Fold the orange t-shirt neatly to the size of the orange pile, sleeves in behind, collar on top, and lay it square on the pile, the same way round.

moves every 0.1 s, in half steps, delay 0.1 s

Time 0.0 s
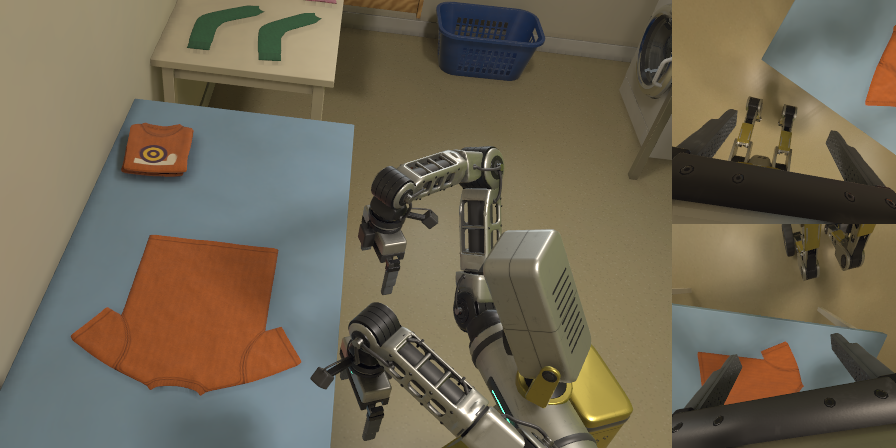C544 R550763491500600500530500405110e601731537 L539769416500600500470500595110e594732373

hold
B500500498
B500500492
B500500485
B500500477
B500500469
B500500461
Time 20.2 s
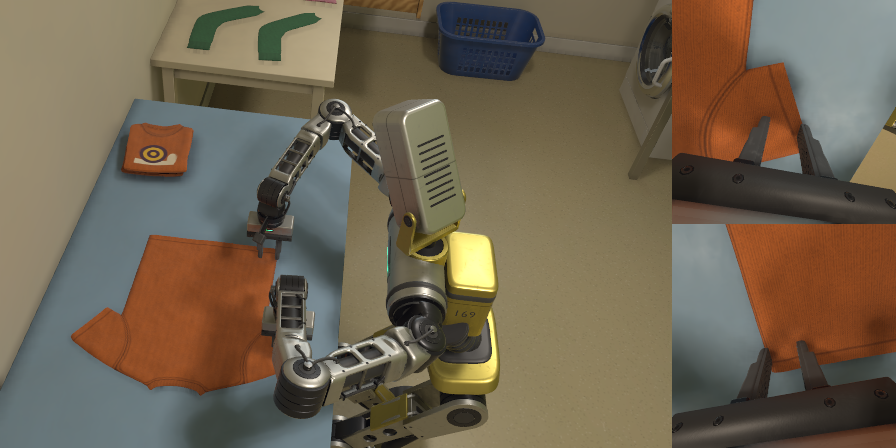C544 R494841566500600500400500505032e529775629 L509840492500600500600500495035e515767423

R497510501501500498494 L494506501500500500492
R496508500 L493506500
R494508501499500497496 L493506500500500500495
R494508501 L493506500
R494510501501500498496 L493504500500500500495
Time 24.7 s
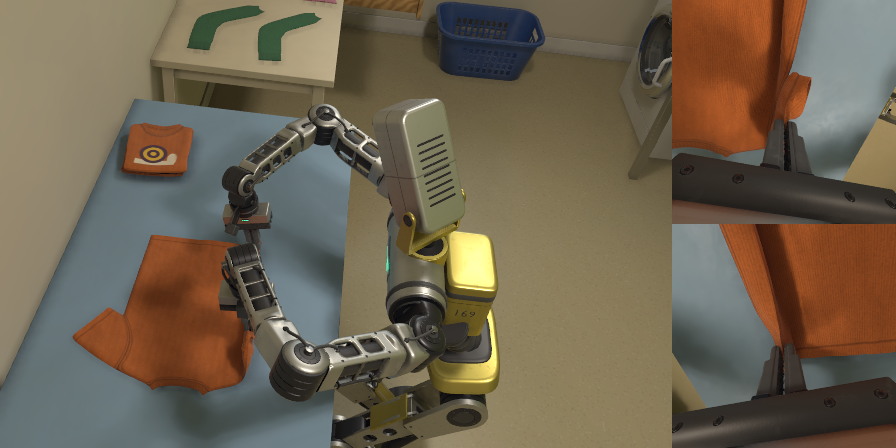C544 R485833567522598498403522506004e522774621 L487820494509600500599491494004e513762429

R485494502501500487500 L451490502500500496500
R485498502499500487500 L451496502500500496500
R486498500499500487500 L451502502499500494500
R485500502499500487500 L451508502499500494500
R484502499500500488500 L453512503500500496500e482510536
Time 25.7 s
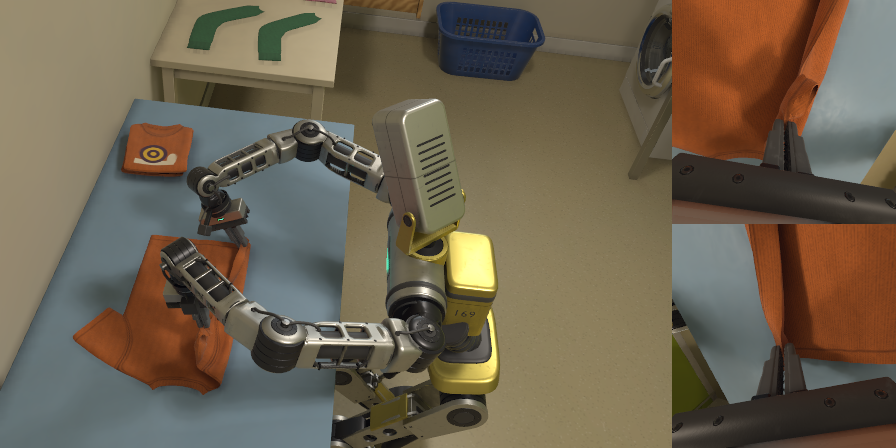C544 R477833567545589498411545505004e513778608 L462823495520598499598479494004e503768446

R493510500499500490500 L473532502499500497500
R493510500498500492500 L476532501499500497500
R494510501499500490500 L480530502500500496500
R496508500501500491500 L483528501500500496500
R496508500500500493500 L486526500499502497500
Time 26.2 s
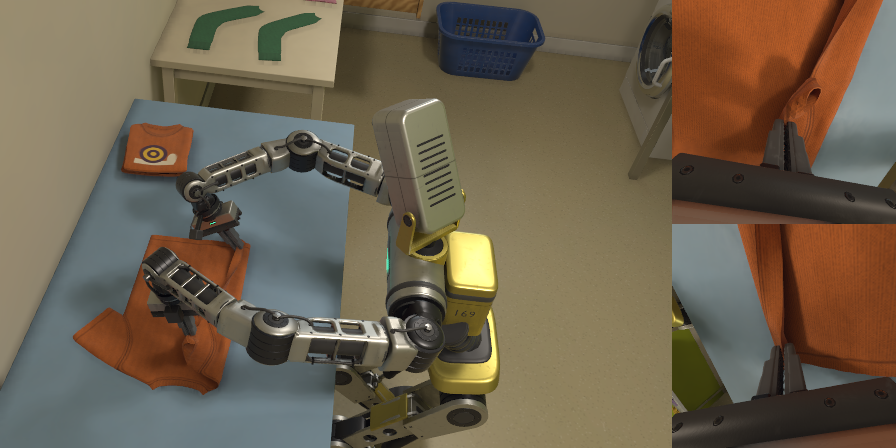C544 R475836568553585497416553505004e510782601 L455832495524597499597476494004e500775454

R496508500499500494500 L490522501
R497506501500500496500 L492518502498500499500
L494510501
R499502502 L498504499
hold
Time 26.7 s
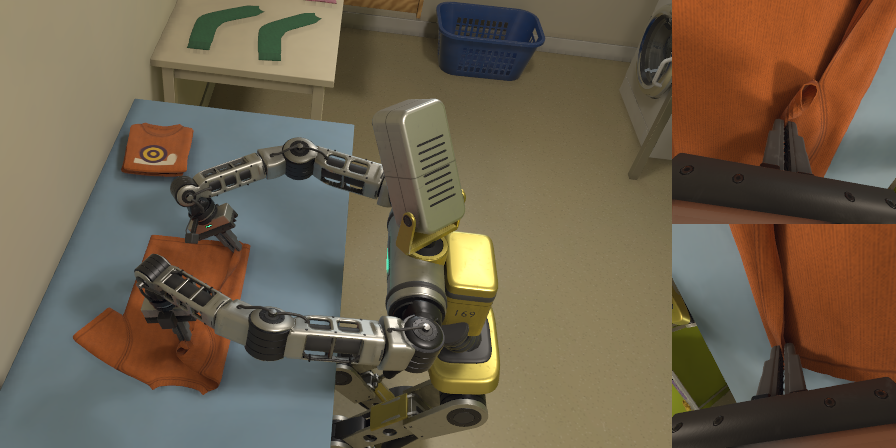C544 R474837568557582497418557505004e509784597 L452837496526597498596474494004e499779459

L500500500
hold
L500500500501500498500
R497500501498500499500 L500500500
R493500500
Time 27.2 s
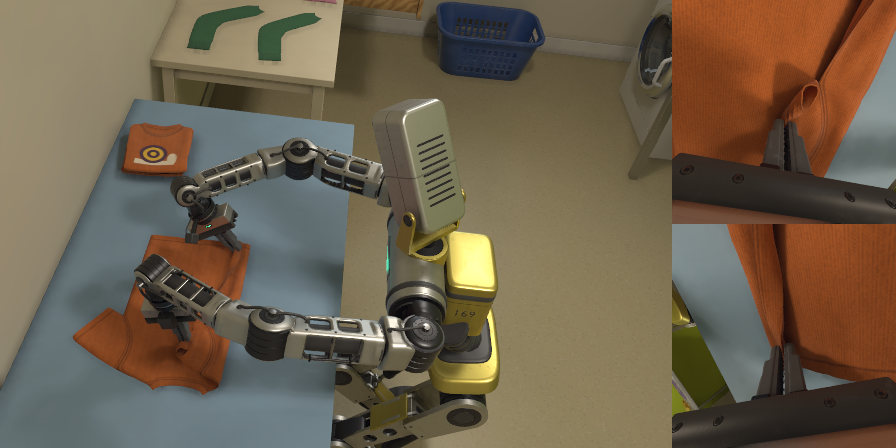C544 R474837568557582497418557505004e509784597 L452837496526597498596474494004e499779459

R491500499
R491500499500500500510 L500500500500498500510
R492498502500500500507 L497500501500498500509
R492494502501500503507 L496498500500500500518
R493492500 L494498498
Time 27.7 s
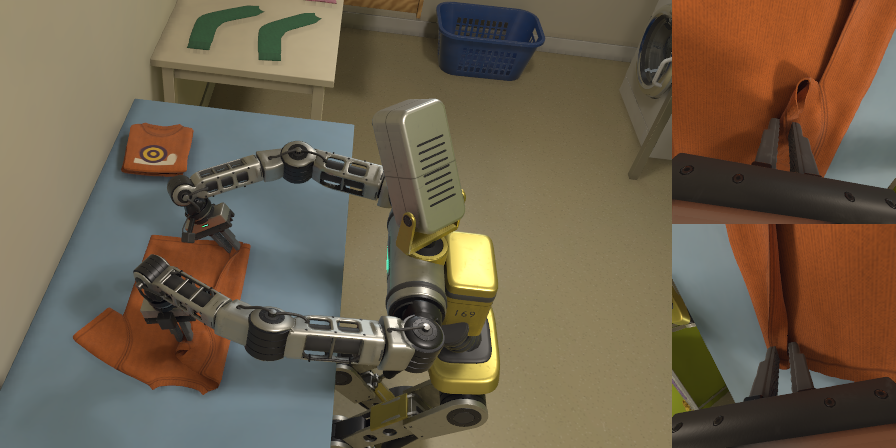C544 R472837568557582496418558505012e508785595 L452837496526596499596474495013e499779459

R496492500501500503511 L493498500500500500513
R496492500501500503500 L494500501
R493492500500500504500 L494498501
R486492500500500512500 L486494500501500506500
R480492502501500517500 L478492501501500513500
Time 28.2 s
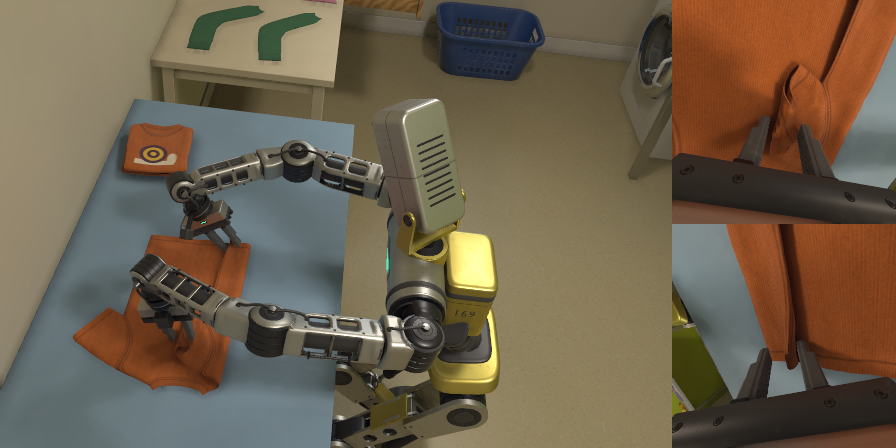C544 R470835568555584496417555505032e508783594 L450836496526596499596474495036e499780462

R477490502502500520500 L476488501500500514500
R478492501501500522500 L476488501500500514500
R478492501501500522500 L475488503500500514500
R477490502502500520500 L476488501500500514500
R477490502502500520500 L476488501500500514500
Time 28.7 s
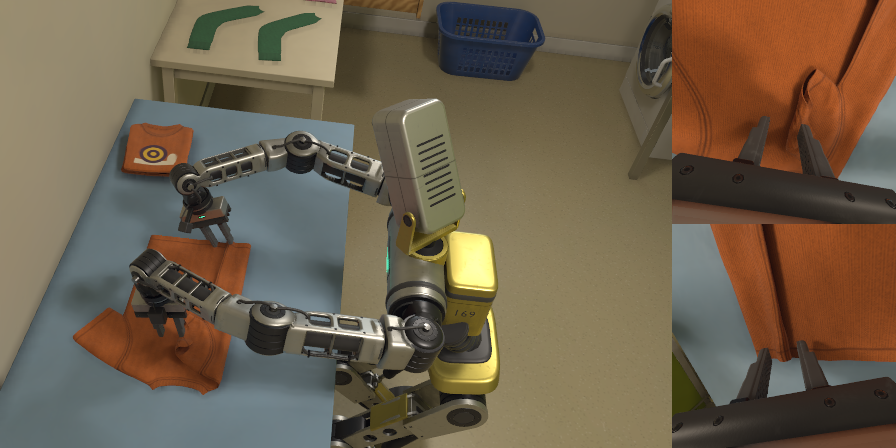C544 R465833568539592497408539505032e510779598 L444834496514599499599486494036e499778462

R478490501501500522500 L478488501501500513500
R487482501502500520500 L484478499502500508500
R494470501501500517500 L490470501501500506500
R498464499501500517500 L494464501500500504500e504478505
R500466500501500517500 L494464501500500504500e503478507
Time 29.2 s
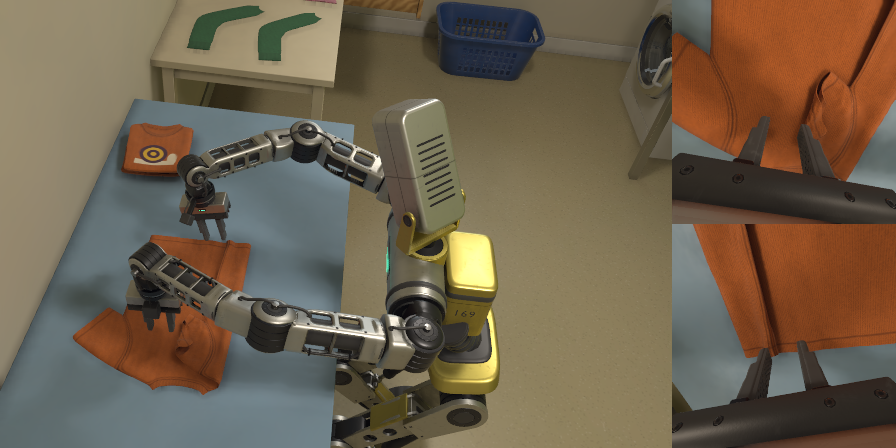C544 R460828569521598499402521506032e512774604 L439828496505600500600495494036e500775461

R500466500501500517500e518470523 L493464500e506482509
R500466500501500517500 L494466501501500503500e504484509
R500466500501500517500 L496464500500500504500
R499468502499500516500 L496466500
R499480502 L497480501
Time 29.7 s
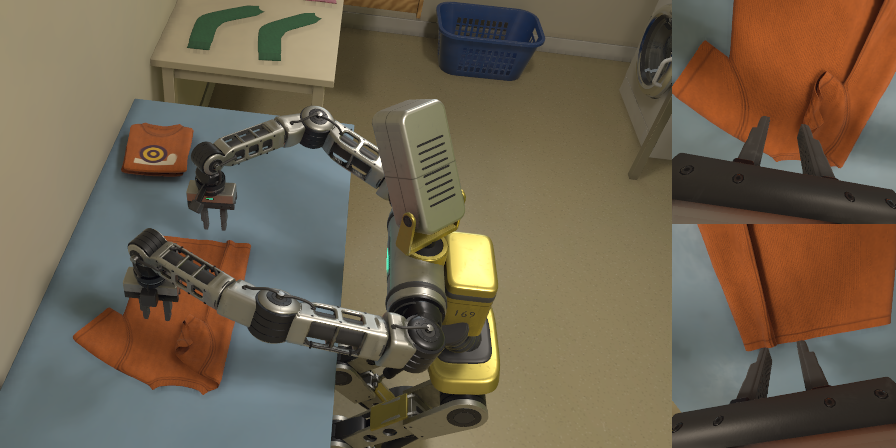C544 R460819569505600500400505506032e517767610 L437819496501600500600499494036e501770463

R500494500
R499500497500500500500
hold
R500500500 L503502499500500500492
L524508496
